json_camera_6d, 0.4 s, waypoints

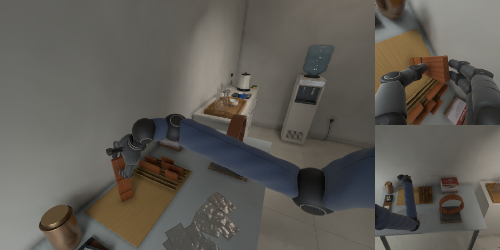R -272 155 680, -54 52 66, -35 -85 39, 48, tips 0 -36 177, 15 35 178, -15 35 178. Base. Camera 657, 0 -89 -45
{"arm": {"position": [-0.272, 0.155, 0.680], "rotation": [-0.764, 0.018, -0.645, -0.347, -0.854, 0.387], "gripper": 0.048, "thumb": [0.000, -0.036, 0.177], "index": [0.015, 0.035, 0.178], "middle": [-0.015, 0.035, 0.178]}, "base": [0.000, 0.000, 0.000]}

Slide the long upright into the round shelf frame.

{"arm": {"position": [-0.266, 0.209, 0.716], "rotation": [-0.578, -0.411, -0.705, -0.264, -0.723, 0.638], "gripper": 0.048, "thumb": [0.000, -0.036, 0.177], "index": [0.015, 0.035, 0.178], "middle": [-0.015, 0.035, 0.178]}, "base": [0.000, 0.000, 0.000]}
